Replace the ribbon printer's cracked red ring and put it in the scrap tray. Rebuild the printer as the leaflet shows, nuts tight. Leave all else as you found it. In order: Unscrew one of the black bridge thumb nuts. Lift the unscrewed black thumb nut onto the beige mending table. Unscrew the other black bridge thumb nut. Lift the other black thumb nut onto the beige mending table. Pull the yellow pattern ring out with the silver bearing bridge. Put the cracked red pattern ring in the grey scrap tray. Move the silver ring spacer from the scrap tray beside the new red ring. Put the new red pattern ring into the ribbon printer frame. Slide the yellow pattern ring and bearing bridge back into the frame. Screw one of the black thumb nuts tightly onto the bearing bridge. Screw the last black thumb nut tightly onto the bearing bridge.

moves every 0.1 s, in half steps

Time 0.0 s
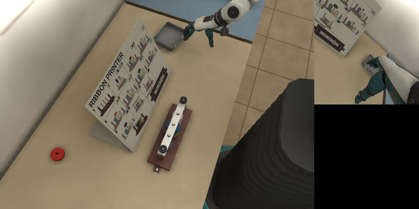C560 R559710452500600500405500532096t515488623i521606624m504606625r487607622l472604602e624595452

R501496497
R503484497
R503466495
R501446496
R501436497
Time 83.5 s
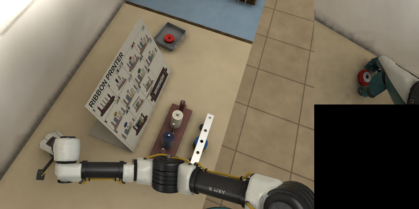C560 R422737332500600500417500556063t515508624i521586626m504586625r488586621l472588609e522692304

hold
Ri500496500m500495500r500495500l500495500
Rt500504500i500496500m500495500r500495500l500495500
Rt500504500i500496500m500495500r500495500l500495500
Rt500504500i500495500m500495500r500495500l500495500
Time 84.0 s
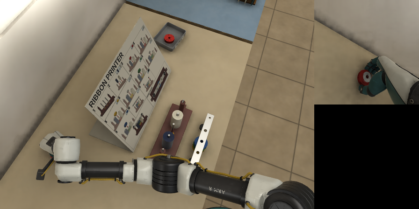C560 R422737332500600500417500556048t515515625i521579626m504577625r488577622l472579609e522692304

Rt500504500i500495500m500495500r500495500l500495500
Rt500499500i500494500m500499500r500495500l500495500
Rt500509499i500496499m500498499
Rt501521496i500491498m500496498
Rt502531492i500487497m500493498
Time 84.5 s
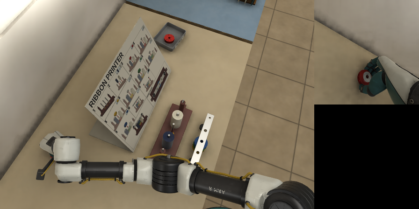C560 R422737332500600500417500556044t515518624i521577625m504576625r488572621l472573609e522692304

Rt502528493i500485497m500492498
R504490499t503527493i499482497m500489498r500497500l500498500
R504476499
R505462494500498500500
R506450486500494500500
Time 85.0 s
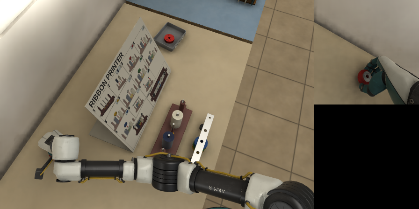C560 R422732332500600500416500555042t516519624i520576626m503575625r488569621l472571609e522692305

R510448464500488500500
R515456433500480500500
R517462407500474500500
R519466392498468501500
R520464387498466501500
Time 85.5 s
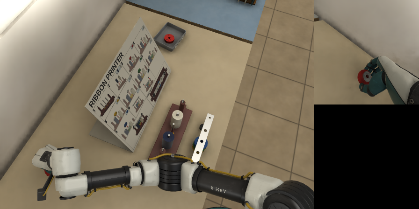C560 R425723312500600500407499536042t516519624i520576626m503575625r488569621l472571609e526696306

R521464387499466498500t501527493m501490497
R521464387499466498500
R519464385500464500500
R521464385498464501500
R519464387498466501500
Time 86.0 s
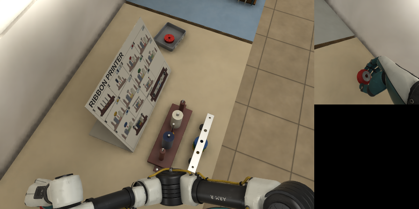C560 R430714283500600500400500507041t515519624i521576626m504574625r488569621l472571609e526701296

R519464387499466498500
R519464387499466498500
R519462387500466500500
R521464391498468501500
R519468400500470500500
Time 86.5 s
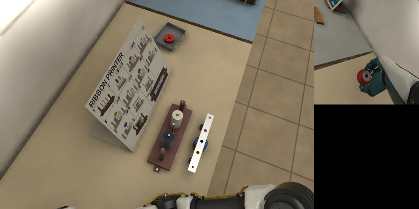C560 R434706255500600500403500478041t515519624i521576626m504574625r488569621l472571609e523702277

R516472411500474500500
R514476429500478500500
R511480446498484501500
R508486466498490501500
R505492484
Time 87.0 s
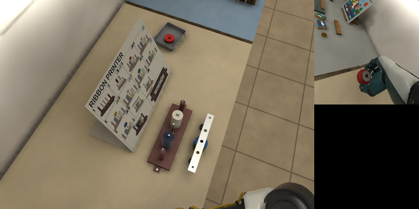C560 R437702240500600500407500463041t515519624i521576626m504574625r488569621l472571609e522700265

R503494497500498500500
hold
R502496499
hold
B495499495
